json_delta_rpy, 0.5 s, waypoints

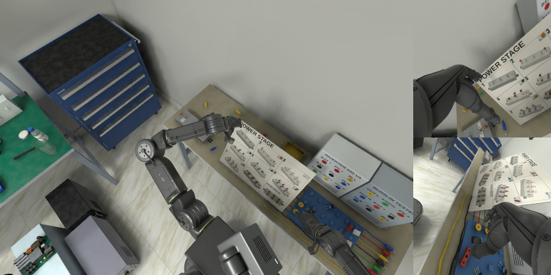R 392 -136 95, 8 -3 -100, 33 94 0, 25, tips 14 13 91, 13 66 92, 6 36 62, -8 34 55, -18 33 50. L 448 330 313, 0 0 -100, -100 0 0, 81, tips 13 10 103, 18 -89 104, 3 -90 105, -11 -90 102, -24 -88 86. Base. Camera 44 30 1211, 30 36 -88, 69 -73 -7

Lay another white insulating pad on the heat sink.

{"right": {"position": {"x": 43.5, "y": -101.0, "z": -26.3}, "rotation": {"roll": 0.8, "pitch": 2.0, "yaw": -39.1}, "grip": 0.32, "thumb": {"thumb_x": -0.9, "thumb_y": 0.0, "thumb_z": 0.7}, "index": {"index_x": -0.3, "index_y": 0.1, "index_z": 0.0}, "middle": {"middle_x": 0.0, "middle_y": 0.0, "middle_z": 0.1}, "ring": {"ring_x": 0.0, "ring_y": 0.0, "ring_z": 0.1}, "little": {"little_x": 0.1, "little_y": 0.0, "little_z": 0.1}}, "left": {"position": {"x": 0.1, "y": -0.1, "z": -0.1}}, "base": {"forward": 0.0, "left": 0.1, "turn_left": 0.0}}
